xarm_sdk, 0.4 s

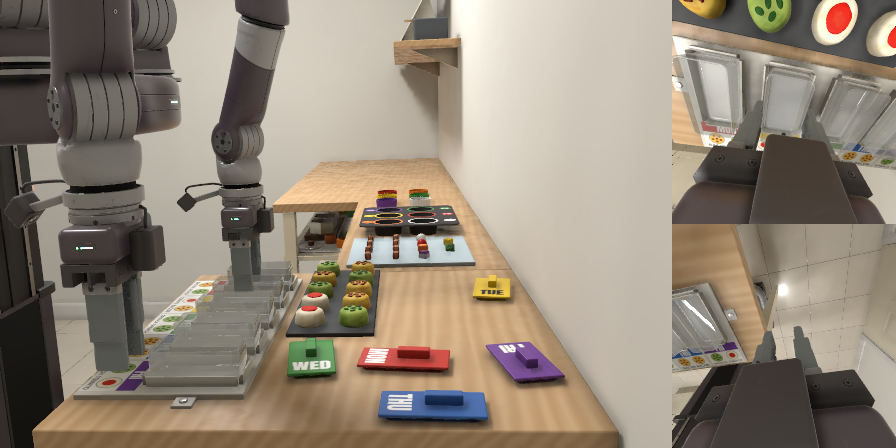R 225 -368 109, 0 0 -100, 0 -100 0, 28. L 241 95 49, 1 0 -100, 0 -100 0, 55. Base. Camera 487 -948 330, -9 98 -18, 100 9 -4
right.set_servo_cartesian([225.0, -368.4, 108.7, -179.8, 0.2, 0.2])
right.set_gripper_position(257)
left.set_servo_cartesian([240.6, 94.6, 48.7, 179.9, -0.3, -0.2])
left.set_gripper_position(500)
base.move(0.0, 0.0, 0.0)

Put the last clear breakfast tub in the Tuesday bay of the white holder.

right.set_servo_cartesian([224.9, -368.6, 108.6, -179.8, 0.2, 0.2])
left.set_servo_cartesian([241.1, 94.3, 48.2, 180.0, -0.3, -0.6])
left.set_gripper_position(627)
base.move(0.1, 0.0, 0.0)
